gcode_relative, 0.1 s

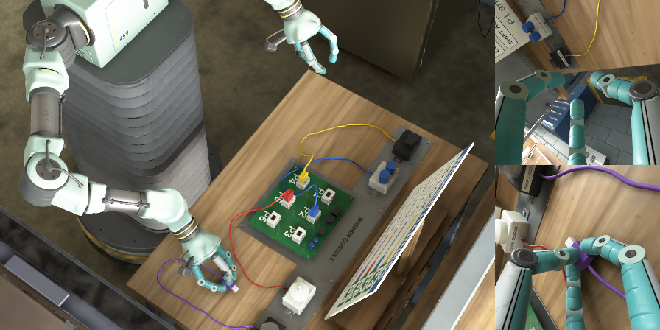R 659 -364 18, 72 -7 -69, -69 7 -73, 10, tips 0 -6 140, 16 4 144, -16 3 144. L 557 187 199, 62 -1 -78, -78 -1 -62, 35, tips 0 26 147, 22 -13 147, -21 -13 147. Base. Camera 1160 -918 1701, -33 42 -84, 81 58 -2

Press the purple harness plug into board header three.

T1 G91 G1 X-0.1 Y0.1 Z1.2 A0.0 B0.0 C0.0 S0.0
T2 G91 G1 X0.0 Y0.0 Z0.0 A0.0 B0.0 C0.0 S34.3
